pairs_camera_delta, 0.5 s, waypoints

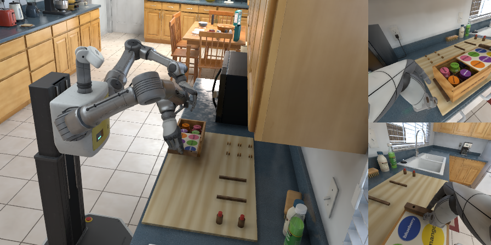R -12 122 1526, 37 86 34, -19 43 -88, 2, tips 16 38 134, 17 63 135, 7 49 68, -11 46 61. L 13 -80 1873, -18 98 6, -94 -19 27, 24, tips 14 -23 134, 16 -79 136, 7 -47 80, -11 -43 72. Base. Camera 907, 6 -89 -45

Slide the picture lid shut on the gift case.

R: position x=+15 y=-39 z=+82 rotation rx=+0.1 ry=+0.0 rz=-0.1 grip=-2 thumb thumb_x=+5 thumb_y=+38 thumb_z=-20 index index_x=+8 index_y=-37 index_z=-21 middle middle_x=+0 middle_y=+0 middle_z=+0 ring ring_x=+0 ring_y=-1 ring_z=+1 | L: position x=+0 y=+0 z=+0 rotation rx=+0.0 ry=+0.3 rz=+0.6 thumb thumb_x=+0 thumb_y=+0 thumb_z=+0 index index_x=+0 index_y=+0 index_z=-1 middle middle_x=-1 middle_y=+0 middle_z=+0 ring ring_x=+0 ring_y=+0 ring_z=+0 | base forward=+0 left=+0 turn_left=+0.0
